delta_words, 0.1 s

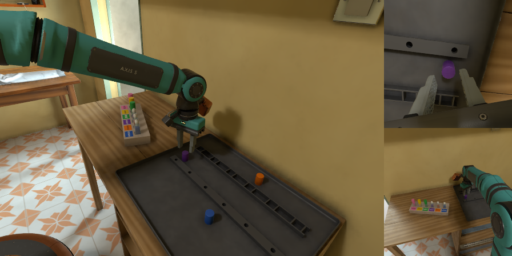R 0 445 618, -1 100 0, -85 0 53, 38. Camera 1278, 2 51 86, 100 -5 0

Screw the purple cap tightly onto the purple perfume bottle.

R left 1 down 10 away 1
